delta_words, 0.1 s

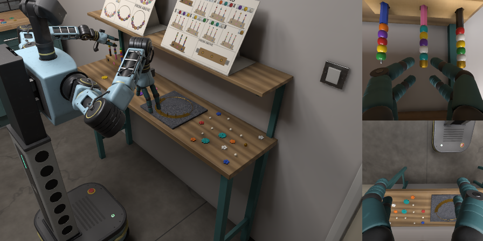R -139 635 1012, 0 100 0, -67 0 74, 112, tips 19 -66 131, 19 66 131, -19 66 131, -19 -66 131. L -421 737 1883, 61 48 63, -72 0 69, 25, tips 19 21 131, 19 -21 131, -19 -20 131, -19 21 131. Base. Camera 1706, 0 58 81, 100 -1 0

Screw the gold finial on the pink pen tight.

R right 0m500500500r500500500 L up 3 away 5 tipaway 1 ccw 22 open 1t500500500i500500500m500501500r500499500 B500500500
